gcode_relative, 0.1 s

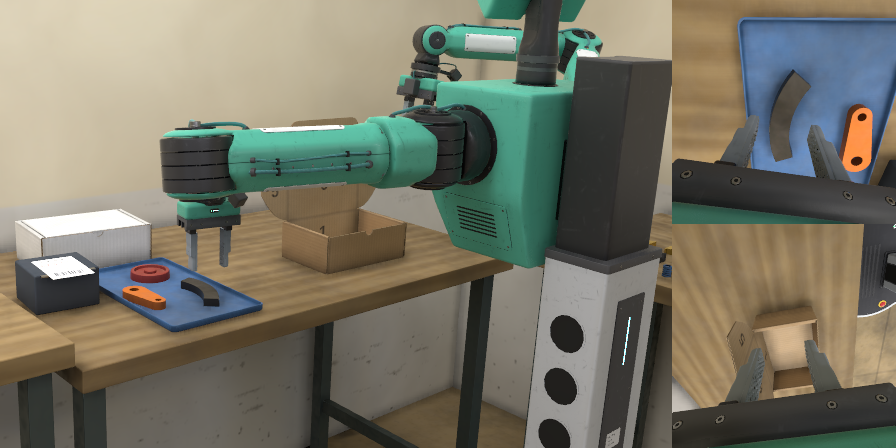R 505 -186 285, 1 18 -98, -100 2 -1, 44. L 458 420 76, 0 0 -100, 17 99 0, 53. Base. Camera -840 1307 571, 71 -66 -25, -67 -74 5

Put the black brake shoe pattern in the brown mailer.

T2 G91 G1 X3.8 Y0.8 Z-15.5
